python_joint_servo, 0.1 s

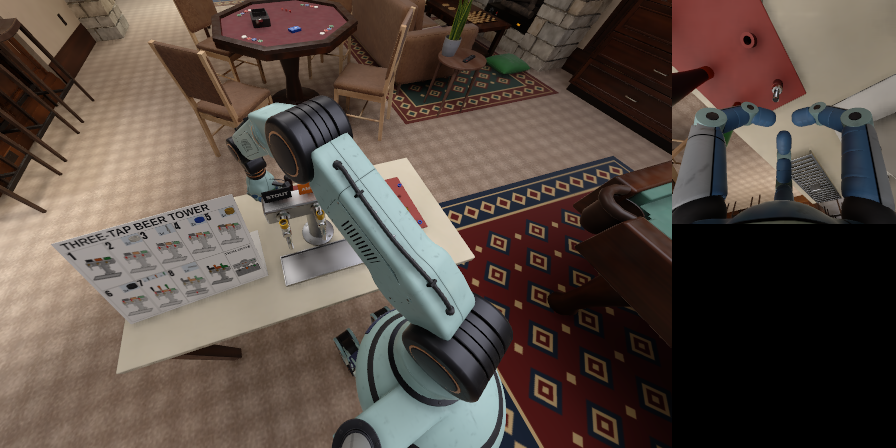R joints -14 49 70 -2 52 -94, 587 147 86, 0 0 -100, -32 95 0, 21, tips 0 -19 132, 16 9 133, -16 9 132. Torso joints 267. Base. Camera 33 176 741, 46 -26 -85, -49 -87 0
arm.servo_j([-0.236, 0.864, 1.229, -0.041, 0.906, -1.635])
arm.gripper.move(0.021)
arm.move_thumb(0.000, -0.019, 0.132)
arm.move_index(0.016, 0.009, 0.133)
arm.move_middle(-0.016, 0.009, 0.132)
torso.move(0.267)
base.move(0.000, 0.000, 0.000)

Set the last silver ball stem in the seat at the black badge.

arm.servo_j([-0.214, 0.876, 1.256, -0.039, 0.866, -1.658])
